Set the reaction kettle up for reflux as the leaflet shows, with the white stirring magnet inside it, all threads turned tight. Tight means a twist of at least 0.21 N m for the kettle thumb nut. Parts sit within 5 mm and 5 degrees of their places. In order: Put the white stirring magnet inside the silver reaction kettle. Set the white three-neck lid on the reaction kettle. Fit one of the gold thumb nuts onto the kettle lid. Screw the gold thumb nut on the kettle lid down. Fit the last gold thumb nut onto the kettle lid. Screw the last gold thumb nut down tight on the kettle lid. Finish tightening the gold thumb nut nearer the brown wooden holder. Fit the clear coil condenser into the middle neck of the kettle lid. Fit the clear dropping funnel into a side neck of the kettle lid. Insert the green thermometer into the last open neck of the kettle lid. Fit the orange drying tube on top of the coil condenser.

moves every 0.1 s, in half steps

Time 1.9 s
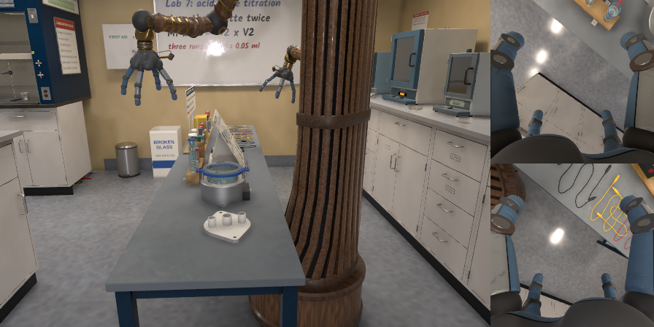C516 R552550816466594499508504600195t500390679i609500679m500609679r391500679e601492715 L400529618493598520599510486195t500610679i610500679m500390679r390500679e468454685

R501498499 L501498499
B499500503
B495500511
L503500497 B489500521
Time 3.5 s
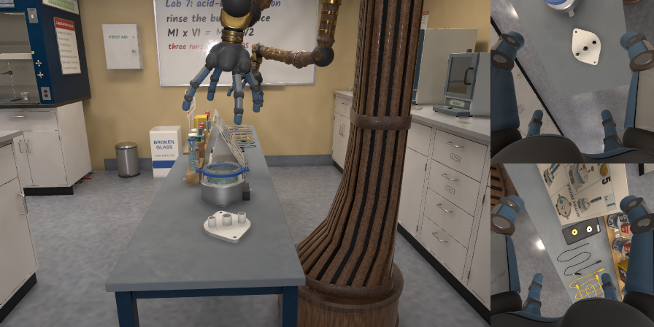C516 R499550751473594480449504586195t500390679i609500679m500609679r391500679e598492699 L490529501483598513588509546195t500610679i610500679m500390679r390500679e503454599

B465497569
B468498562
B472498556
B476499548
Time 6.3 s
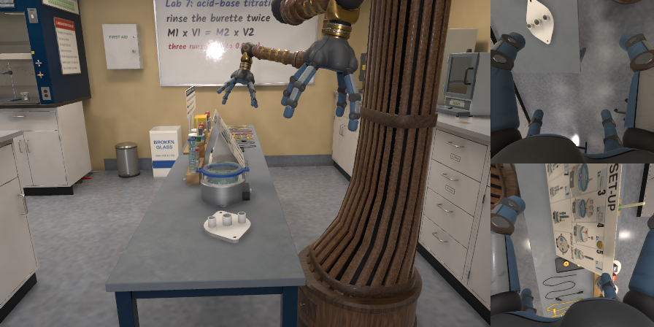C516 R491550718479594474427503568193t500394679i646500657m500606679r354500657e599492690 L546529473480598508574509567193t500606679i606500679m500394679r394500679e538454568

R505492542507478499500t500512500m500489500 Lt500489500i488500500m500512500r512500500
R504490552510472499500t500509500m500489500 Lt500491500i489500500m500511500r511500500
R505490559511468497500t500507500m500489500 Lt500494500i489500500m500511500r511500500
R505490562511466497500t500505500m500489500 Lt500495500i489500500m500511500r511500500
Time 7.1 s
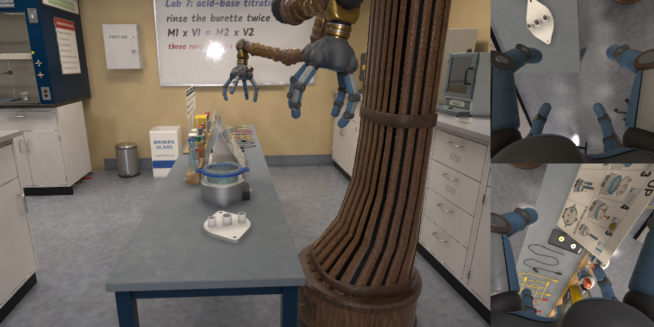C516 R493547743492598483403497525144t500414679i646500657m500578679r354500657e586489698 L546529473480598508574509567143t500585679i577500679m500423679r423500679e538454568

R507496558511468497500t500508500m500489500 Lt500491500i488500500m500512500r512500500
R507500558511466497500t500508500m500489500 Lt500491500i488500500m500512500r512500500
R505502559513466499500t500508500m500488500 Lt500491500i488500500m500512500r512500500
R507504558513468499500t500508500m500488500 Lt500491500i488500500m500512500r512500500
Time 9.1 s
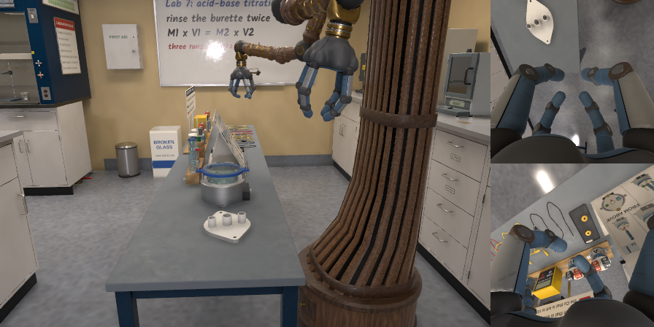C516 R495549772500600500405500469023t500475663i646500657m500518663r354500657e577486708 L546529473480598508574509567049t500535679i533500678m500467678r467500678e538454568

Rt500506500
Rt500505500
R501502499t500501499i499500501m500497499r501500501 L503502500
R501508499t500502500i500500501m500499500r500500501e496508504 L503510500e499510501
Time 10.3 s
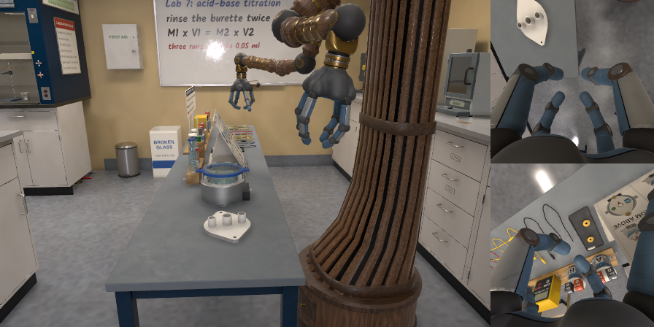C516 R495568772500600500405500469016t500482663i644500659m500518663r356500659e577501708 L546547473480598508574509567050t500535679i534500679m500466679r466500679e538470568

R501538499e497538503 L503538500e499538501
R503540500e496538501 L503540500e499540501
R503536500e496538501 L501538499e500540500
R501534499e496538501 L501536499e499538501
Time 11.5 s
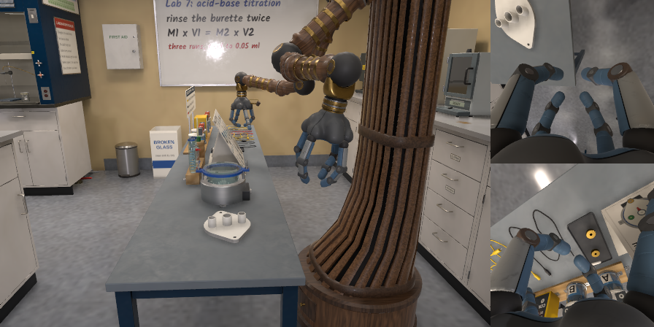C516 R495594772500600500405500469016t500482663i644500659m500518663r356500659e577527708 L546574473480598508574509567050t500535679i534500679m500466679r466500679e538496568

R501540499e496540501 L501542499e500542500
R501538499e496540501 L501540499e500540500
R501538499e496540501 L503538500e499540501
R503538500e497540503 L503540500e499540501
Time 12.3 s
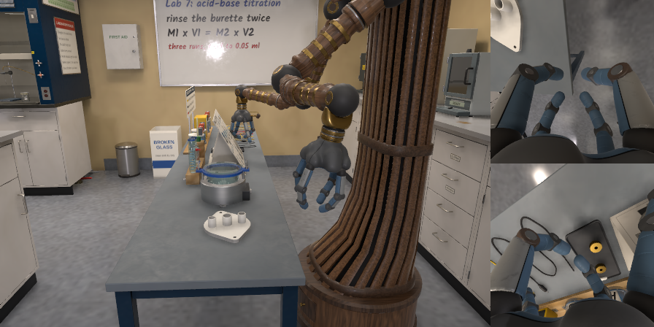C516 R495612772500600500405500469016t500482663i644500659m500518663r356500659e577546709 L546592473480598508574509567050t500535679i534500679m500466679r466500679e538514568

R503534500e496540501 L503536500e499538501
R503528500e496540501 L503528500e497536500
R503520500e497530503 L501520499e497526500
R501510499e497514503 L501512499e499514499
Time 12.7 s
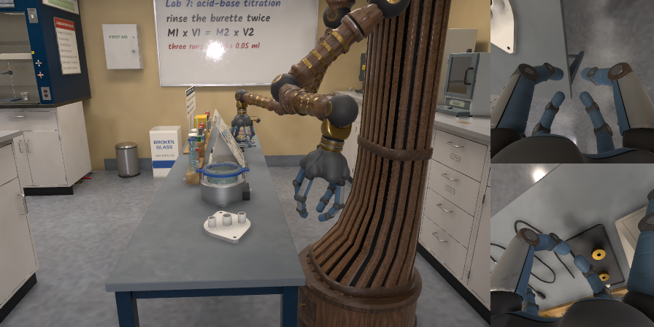C516 R495618772500600500405500469016t500482663i644500659m500518663r356500659e577554709 L546597473480598508574510567050t500535679i534500679m500466679r466500679e538522568

hold
hold
hold
R501504501
R503508503
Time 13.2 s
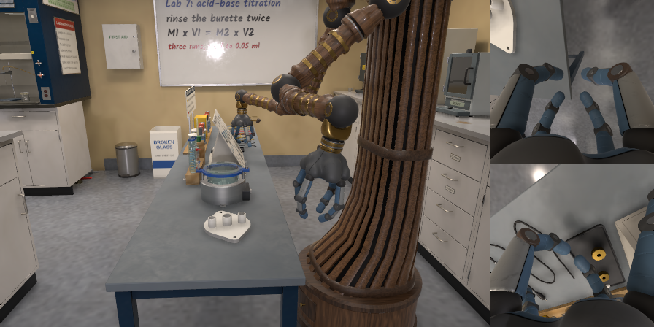C516 R495618772500600500405500469016t500482663i644500659m500518663r356500659e577554709 L546598473480598508574509567050t500535679i534500679m500466679r466500679e538522568

R504508504
R507508504
R506508503
R506510503500502500500
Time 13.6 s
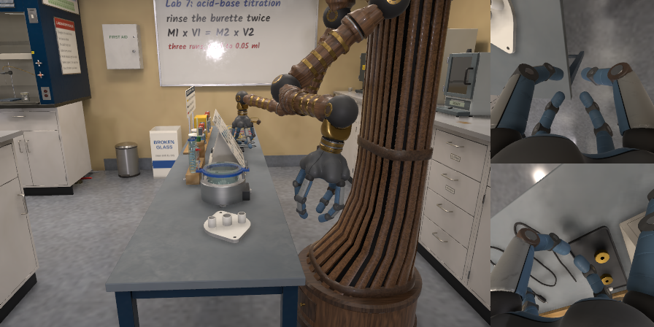C516 R496621773500600500405500469016t500482663i644500659m500518663r356500659e578554709 L546598473480598508574509567050t500535679i534500679m500466679r466500679e538522568

R503510503
R503510503
R504508501
R504508501
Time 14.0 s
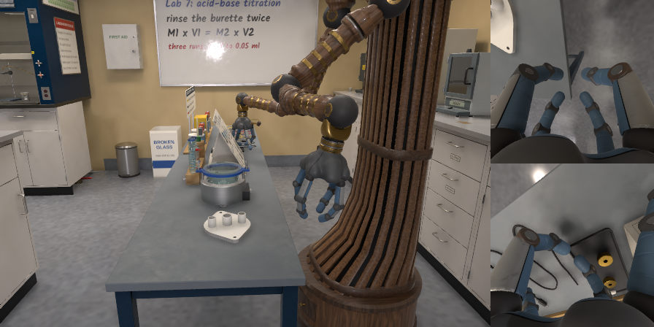C516 R496623774500600500405500470016t500482663i644500659m500518663r356500659e578554709 L546598473480598508574509567050t500535679i534500679m500466679r466500679e538522568

R503510500
R503510500
R503510500
R503510500
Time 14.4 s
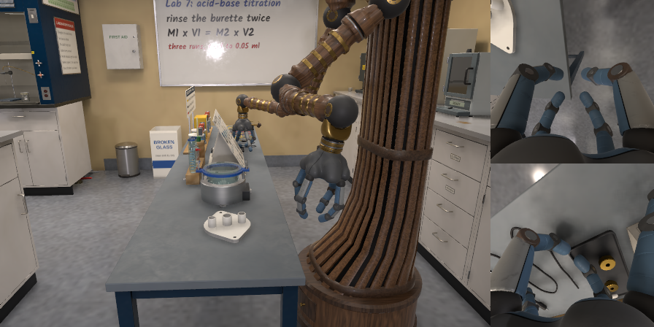C516 R497626774500600500405500470016t500482663i644500659m500518663r356500659e578554709 L546598473480598508574509567050t500535679i534500679m500466679r466500679e538522568

R501510499
R501508499
R500506500
R500504500
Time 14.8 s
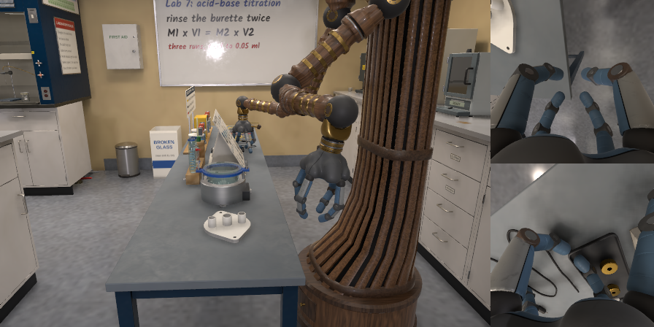C516 R496628774500600500405500470016t500482663i644500659m500518663r356500659e578554709 L546598473480598508574509567050t500535679i534500679m500466679r466500679e538522568

R501504499
R503504500
R503506500m500501502
R503508500
R503498500
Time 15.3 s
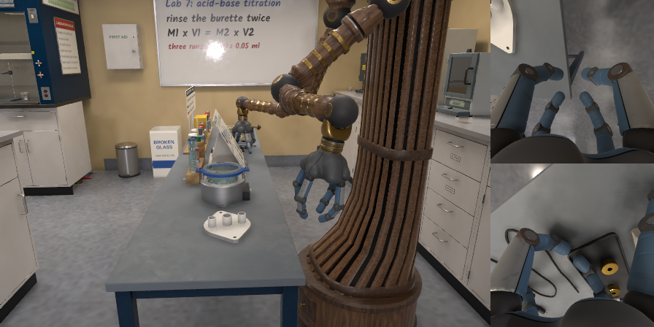C516 R496628774500600500405500470014t500482663i644500659m501516661r356500659e578554709 L546598473480598508574509567050t500535679i534500679m500466679r466500679e538522568

hold
Rm499503503
hold
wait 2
R510500501
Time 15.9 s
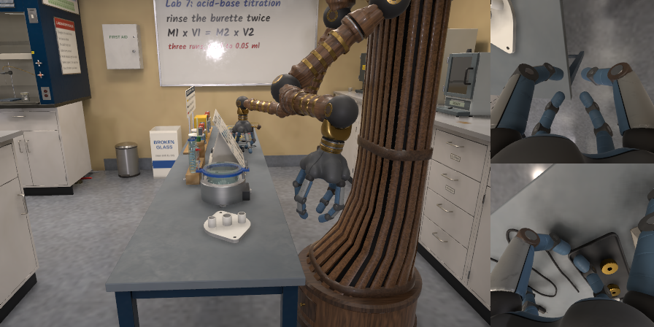C516 R496628774500600500405500470015t500482663i644500659m500517663r356500659e578554709 L546598473480598508574509567050t500535679i534500679m500466679r466500679e538522568

R517498506
R523498509m499503502
R525500511
R527500513m500501501
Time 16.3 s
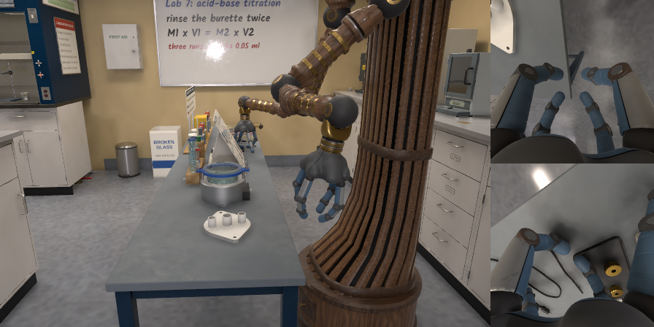C516 R500627776500600500405500470018t500482663i644500659m500520664r356500659e580555709 L546598473480598508574509567050t500535679i534500679m500466679r466500679e538522568

R528502512
R527502510m500499500
R525500511
R523500511m500499500
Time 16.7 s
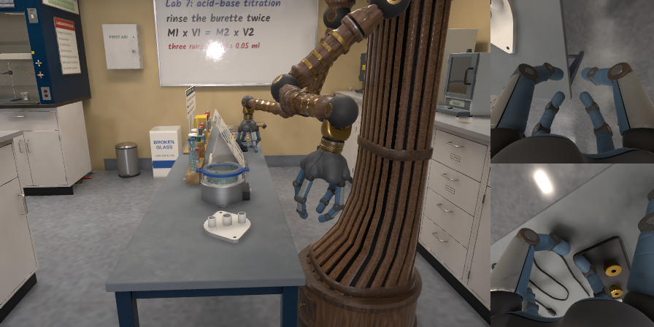C516 R505628779500600500405500470017t500482663i644500659m500519664r356500659e582556708 L546598473480598508574509567050t500535679i534500679m500466679r466500679e538522568

R517498509t500497500m500502500
R506482503
R493466504
R474460525m500500499
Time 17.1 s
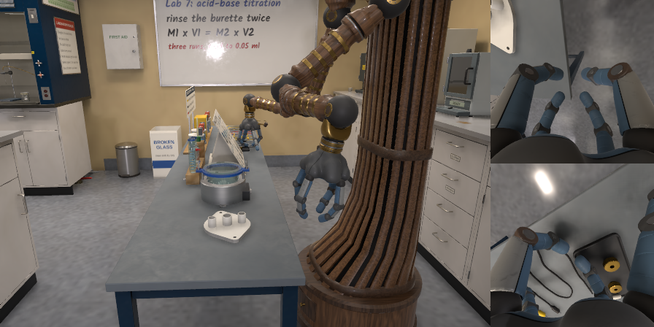C516 R506624780500600500405500470022t500480663i644500659m500521664r356500659e582556709 L546598473480598508574509567050t500535679i534500679m500466679r466500679e538522568

R460466548
R444474558
R435480550
R425484535
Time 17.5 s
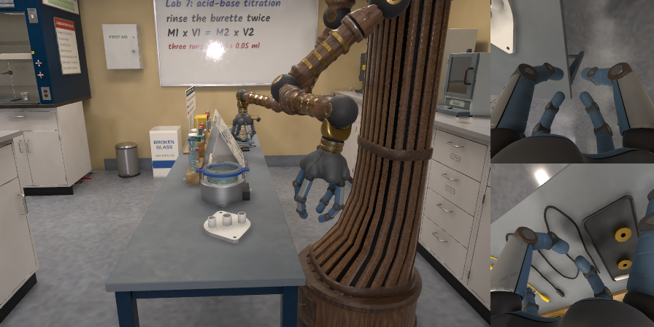C516 R495619791501600499405500470021t500479663i644500659m500520663r356500659e570548719 L546598473480598508574509567050t500535679i534500679m500466679r466500679e538522568

R418490516
R412494502
R412496494
R418498482
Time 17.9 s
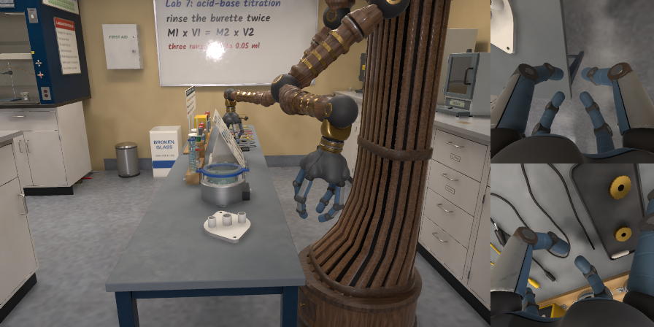C516 R475618793501600499405501470021t500479663i644500659m500520663r356500659e555538727 L546598473480598508574509567050t500535679i534500679m500466679r466500679e538522568

R425500467
R444504443
R462506428
R481508429
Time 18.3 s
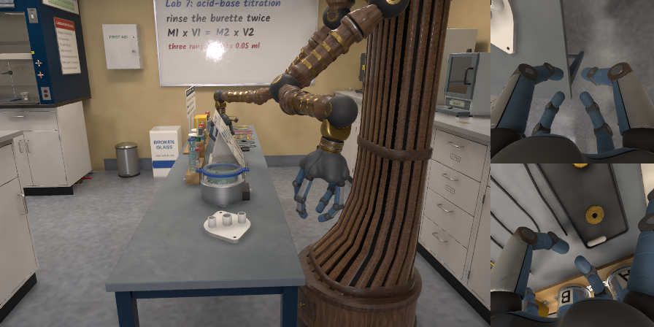C516 R462619782501600500405501470021t500479663i644500659m500520663r356500659e548534724 L546598473480598508574509567050t500535679i534500679m500466679r466500679e538522568

R488504445
R496502470
R500500489
hold
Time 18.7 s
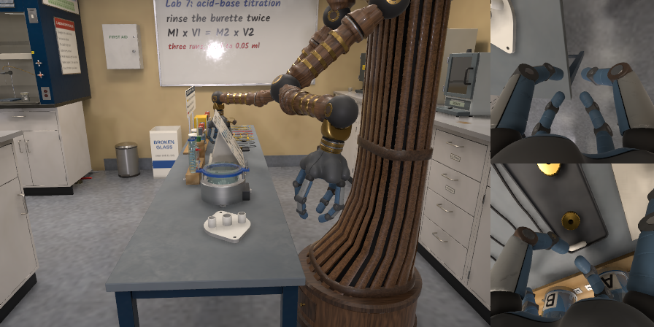C516 R460620775500600500405500470021t500479663i644500659m500520663r356500659e548537720 L546598473480598508574509567050t500535679i534500679m500466679r466500679e538522568

hold
hold
hold
R503496500
R504494499
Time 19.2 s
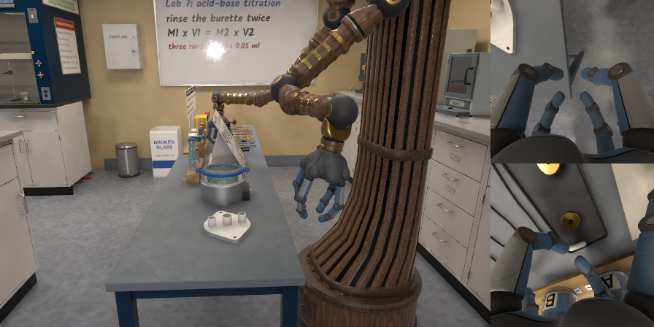C516 R460620775500600500405500470021t500479663i644500659m500520663r356500659e548537720 L546598473480598508574509567050t500535679i534500679m500466679r466500679e538522568

hold
hold
hold
R499512499
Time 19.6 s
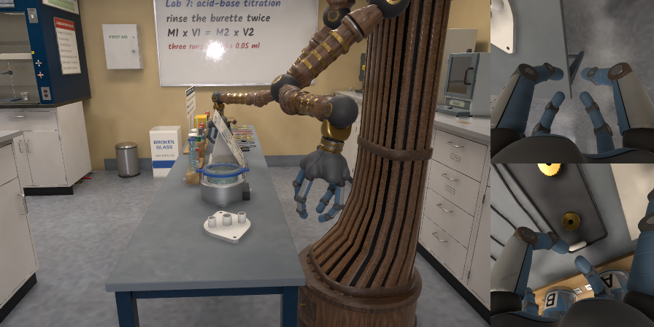C516 R460620775500600500405500470021t500479663i644500659m500520663r356500659e549537720 L546598473480598508574509567050t500535679i534500679m500466679r466500679e538522568

R497528497500498500500
R500528497
R501518499
R503508500
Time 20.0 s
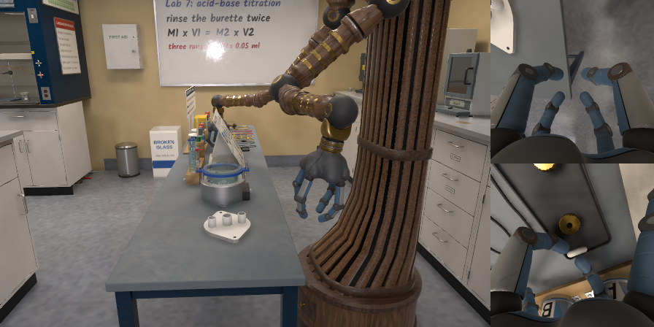C516 R460626775501600500405500469021t500479663i644500659m500520663r356500659e547536721 L546598473480598508574509567050t500535679i534500679m500466679r466500679e538522568

hold
R503498497
Rt500503500i502500498m500497500r498500498
Rt500505500m500495500
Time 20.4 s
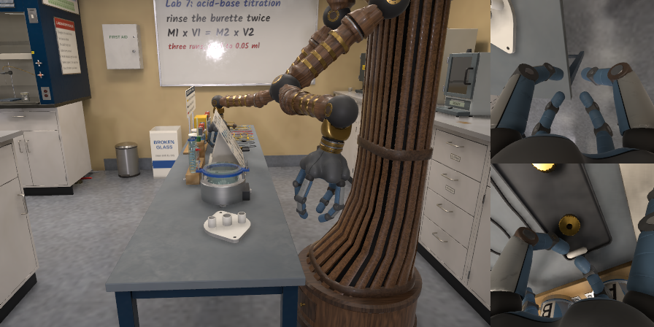C516 R460626775500600500405500469018t500481663i644500660m500519663r356500660e547536721 L546598473480598508574509567050t500535679i534500679m500466679r466500679e538522568

Rt500505500
R503498500t500505500m500495500
Rt500502499i502500498m500498499r498500498
Rt500502498i499500501m500497498r501500501
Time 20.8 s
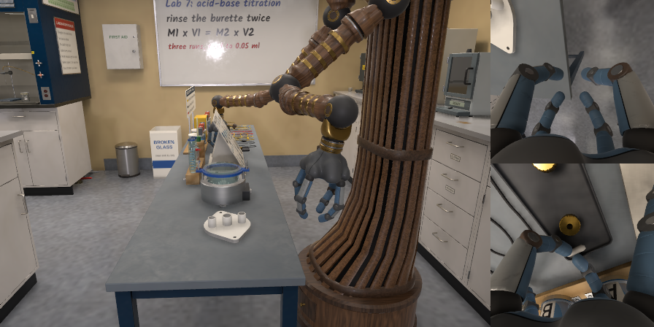C516 R460626775500600500405500469008t500486663i643500660m500514662r357500660e547536721 L546598473480598508574509567050t500535679i534500679m500466679r466500679e538522568

Rt500502498i497500502m500497498r503500502
R504496499i497500502r503500503
R507496499t500500501i505500496m500500501r495500496
R509498497i504500496m501500500r496500496
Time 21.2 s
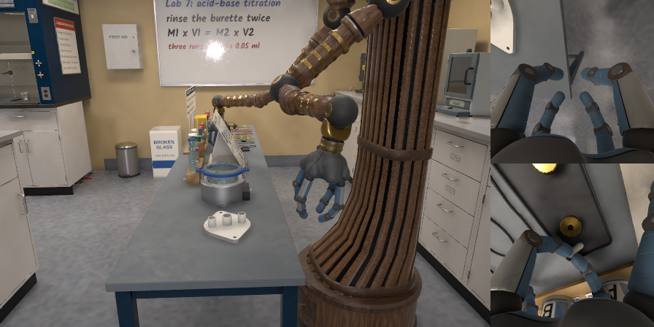C516 R460626775500600500405500469005t500487662i641500662m500512661r359500662e548536721 L546598473480598508574509567050t500535679i534500679m500466679r466500679e538522568

R510498499t500501500i498500501m500499500r501500501
R510496499i493500506m500498499r506500505
R510496499t500500501i504500497m500501501r497500498
hold
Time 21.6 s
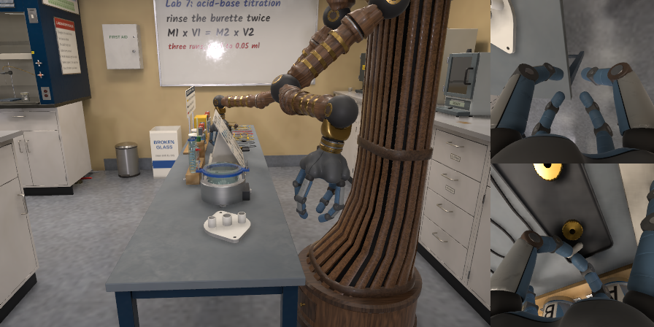C516 R462626775500600500405500469005t500487663i642500661m500512662r358500661e550538720 L546598473480598508574509567050t500535679i534500679m500466679r466500679e538522568

Rm500501502
Ri502500498m500500501
R504498499
R507498499
R510496499
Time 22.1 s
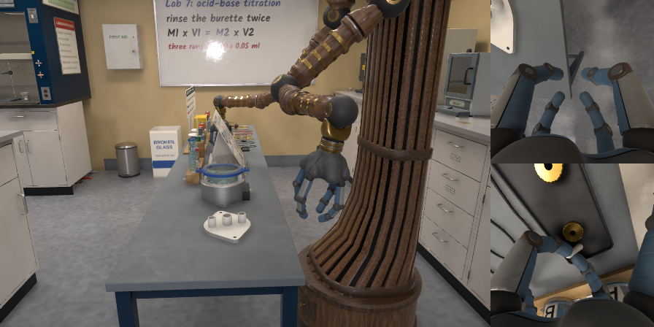C516 R463626775500600500405500469006t500487663i646500658m500513663r354500658e550538720 L546598473480598508574509567050t500535679i534500679m500466679r466500679e538522568

R510496499
R507498499
R506498497
R504496499
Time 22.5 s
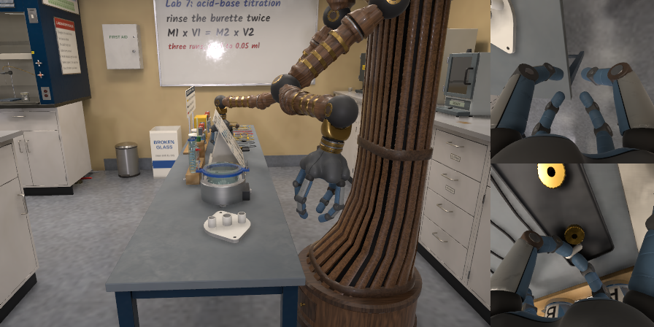C516 R464626774500600500405500469006t500487663i646500657m500513663r354500658e551539719 L546598473480598508574509567050t500535679i534500679m500466679r466500679e538522568

Rt500499500m500501500
Rt500495500m500505500
hold
hold
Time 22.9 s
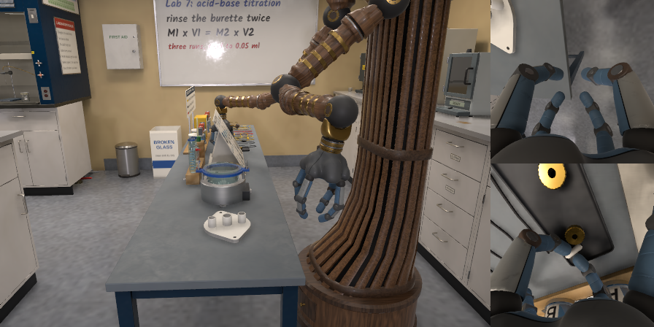C516 R464626774500600500405500469013t500483663i646500657m500516663r354500658e552539719 L546598473480598508574509567050t500535679i534500679m500466679r466500679e538522568

R501498499
R501500499
R501504499
R501504499
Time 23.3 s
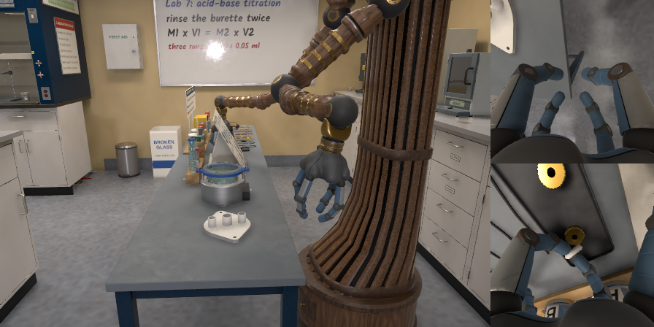C516 R464627774500600500405500469016t500482663i646500657m500518663r354500658e551539719 L546598473480598508574509567050t500535679i534500679m500466679r466500679e538522568

R503502500
R503500500
hold
hold
Rt500504499m500496500
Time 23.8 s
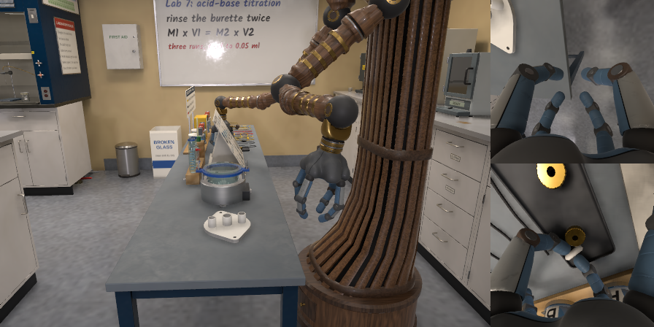C516 R464627775500600500405500469015t500482663i646500657m500517663r354500658e551539720 L546598473480598508574509567050t500535679i534500679m500466679r466500679e538522568

Rt500506499m500495500
Rt500505500m500495500
R501498499t500505500m500495500
Rt500501499i499500501m500498498r501500501
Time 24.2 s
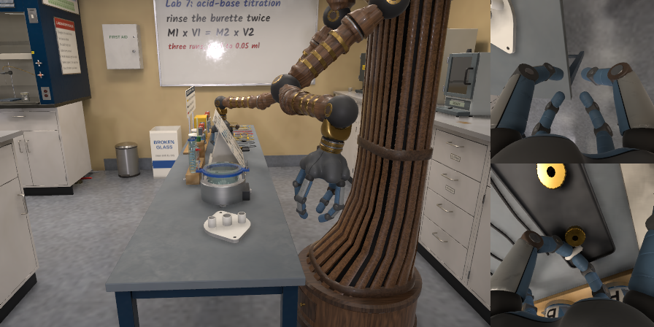C516 R464627775500600500405500469006t500488664i646500657m500513664r354500658e551539720 L546598473480598508574509567050t500535679i534500679m500466679r466500679e538522568

Rt500502497i493500506m500495495r506500505
Rr507500506
Rt500504498i492500506m500494497r508500506
Ri492500506m500495498r508500506
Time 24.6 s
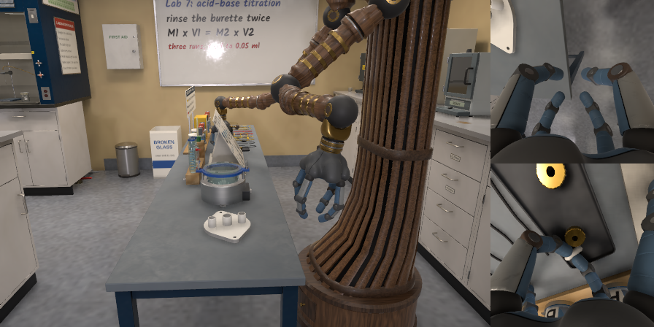C516 R464628775500600500405500469006t500487663i638500664m500513662r362500664e551539720 L546598473480598508574509567050t500535679i534500679m500466679r466500679e538522568

Ri492500506r508500506
Ri492500505r508500505
Ri492500505m500494496r508500505
R503492500i492500505r507500504
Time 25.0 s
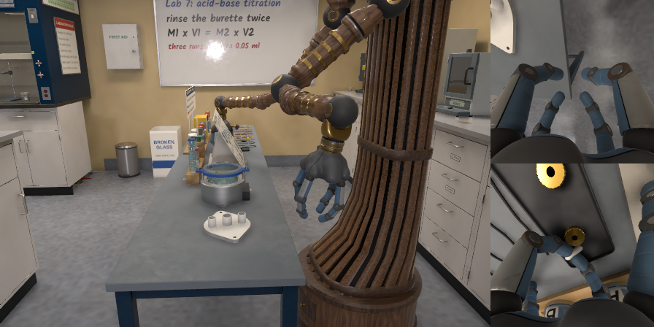C516 R464627774500600500405500469006t500488663i632500668m500513663r370500670e551539720 L546598473480598508574509567050t500535679i534500679m500466679r466500679e538522568

R503488500i492500505r508500505
R501484499i492500505
R501476501i494500503r505500502
R504464513
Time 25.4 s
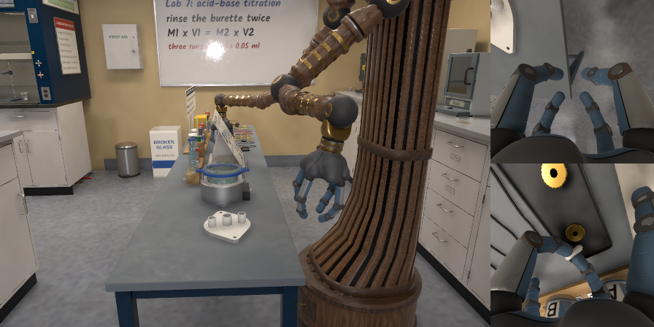C516 R464624775500600500405500469006t500488663i623500673m500513663r378500674e552539719 L546598473480598508574509567050t500535679i534500679m500466679r466500679e538522568

R505454531
R508450559
R511446576501498501500
R508430568506492506500
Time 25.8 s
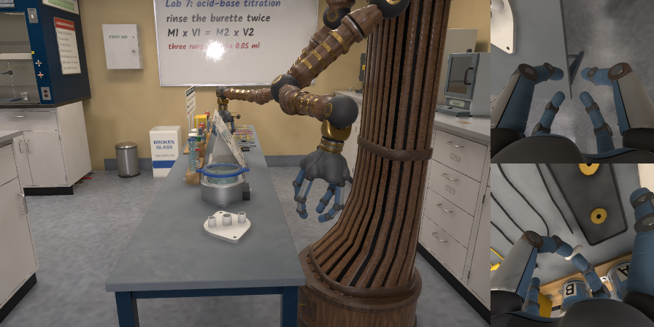C516 R466612788499600501405499468006t500488663i622500674m500513663r379500674e550536725 L546598473480598508574509567050t500535679i534500679m500466679r466500679e538522568

R500412542510484510500
R493404496515474513500
R486400460520470517500
R482402445521468519500
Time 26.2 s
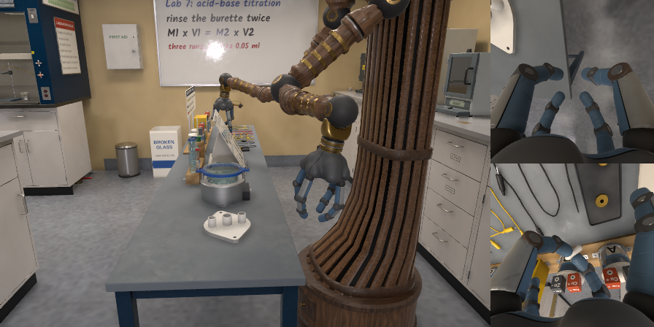C516 R463591787486598512414494450006t500488663i622500674m500513663r379500674e556541722 L546598473480598508574509567050t500535679i534500679m500466679r466500679e538522568

R482404442520468517500
R481406440518466519500
R481408438518466519500
R481414432518468516500
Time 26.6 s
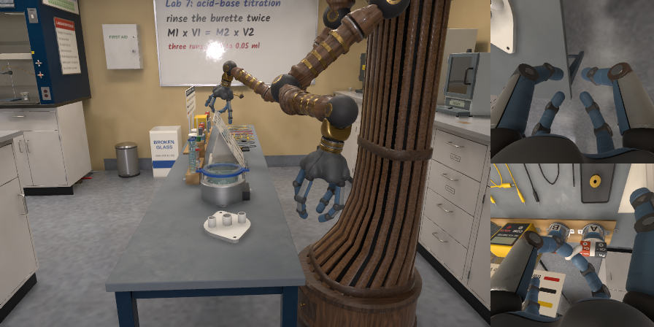C516 R458573777471594520428492431006t500488663i622500674m500513663r379500674e563547715 L546598473480598508574509567050t500535679i534500679m500466679r466500679e538522568

R479418428517468514500
R478422421515466516500
R478428415514466514500
R481434412515466513500
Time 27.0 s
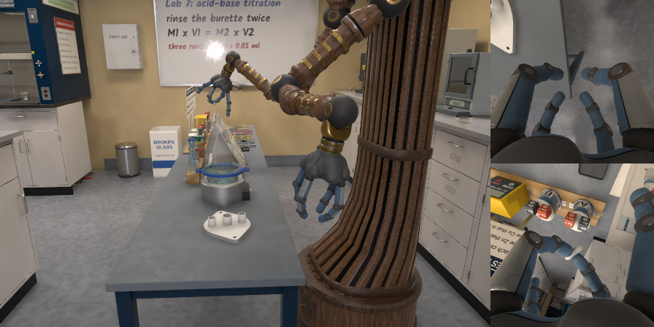C516 R452554758454586522451496413006t500488663i622500674m500513663r379500674e565549710 L546598473480598508574509567050t500535679i534500679m500466679r466500679e538522568

R481440409514468511500
R479446405513468510500
R479452402513468510500
R481456401511470509500
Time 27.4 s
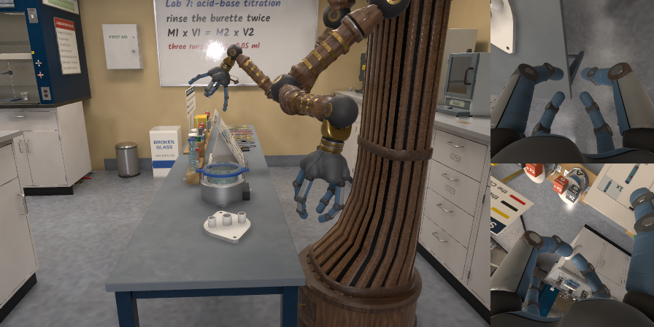C516 R447542737443580518473503404006t500488663i622500674m500513663r379500674e567551706 L546598473480598508574509567050t500535679i534500679m500466679r466500679e538522568

R481460401510470507500
R484464398511468506500
R488468397511468506500t500504497i499500501m500495497
R491474394510468504500
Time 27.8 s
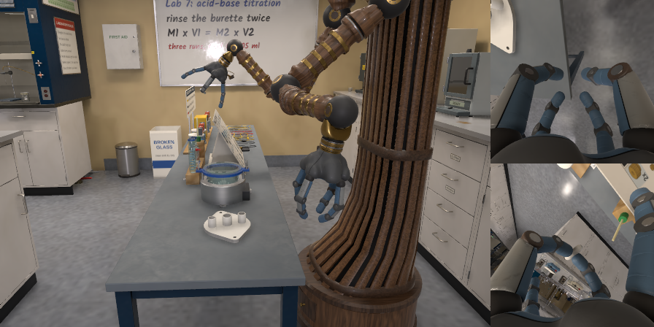C516 R443535714436576511496511401006t500488663i622500674m500513663r379500674e565551702 L546598473480598508574509567050t500535679i534500679m500466679r466500679e538522568

R496478394510468504500
R501484393511468503500
R504492393511468500500
R509500393510468499500
